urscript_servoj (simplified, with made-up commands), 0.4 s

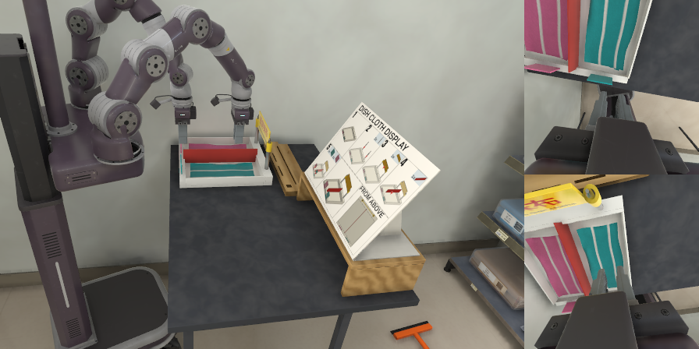R joints -15 36 12 88 0 43 34, 492 -77 175, -1 0 -100, -34 -94 0, 20. L joints -38 8 33 110 0 28 18, 310 -8 173, 0 -1 -100, -34 -94 0, 20. Torso joints 743. Base. Camera -114 -1129 767, 49 70 -52, 85 -52 9
right: servoj([-0.2533, 0.6364, 0.2094, 1.5442, 0.0054, 0.7590, 0.5978])
right: rq_move(199)
left: servoj([-0.6673, 0.1457, 0.5838, 1.9127, 0.0028, 0.4904, 0.3206])
left: rq_move(202)
set_torso([0.743])
set_base([0.000, 0.000, 0.0000])

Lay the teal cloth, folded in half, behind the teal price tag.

halt
